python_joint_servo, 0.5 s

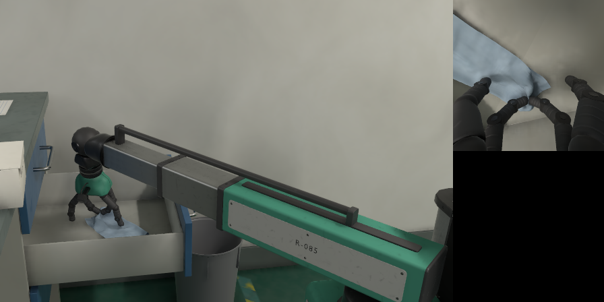R joints 48 156 174 -10 -84 -32, 574 -654 447, -5 -19 -98, 96 -28 0, 123, tips 19 -70 147, 18 69 147, -18 7 143, -18 -8 144. Torso joints 358. Camera 459 675 1180, -17 -91 -38, -99 16 4
arm.servo_j([0.846, 0.156, 0.174, -0.169, -1.459, -0.552])
arm.gripper.move(0.123)
arm.move_thumb(0.019, -0.070, 0.147)
arm.move_index(0.018, 0.069, 0.147)
arm.move_middle(-0.018, 0.007, 0.143)
arm.move_ring(-0.018, -0.008, 0.144)
torso.move(0.358)

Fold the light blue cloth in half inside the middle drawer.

arm.servo_j([0.914, 0.182, 0.199, 0.056, -1.666, -0.728])
arm.move_thumb(0.018, -0.069, 0.147)
arm.move_middle(-0.018, -0.002, 0.139)
arm.move_ring(-0.018, 0.003, 0.139)
